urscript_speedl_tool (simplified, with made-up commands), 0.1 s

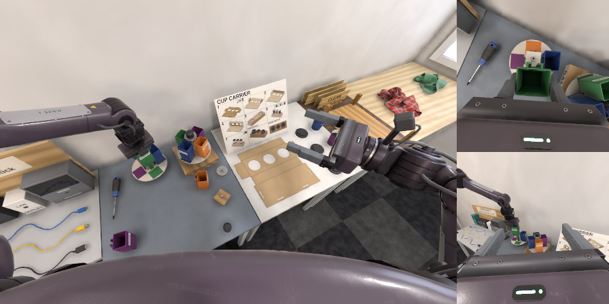R 172 296 275, -84 7 54, 54 -4 84, 110. L -366 589 420, -29 91 28, 70 0 72, 55. Base. Camera 792, 0 81 58, 100 0 0

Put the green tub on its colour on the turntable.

right: speedl(in_tool([0.000, 0.000, 0.000, 0.00, 0.00, 0.00]), a=5)
right: rq_move(0)
left: speedl(in_tool([-0.008, -0.002, 0.013, 0.00, 0.00, 0.00]), a=5)
left: rq_move(157)
set_base([0.000, 0.000, 0.00])
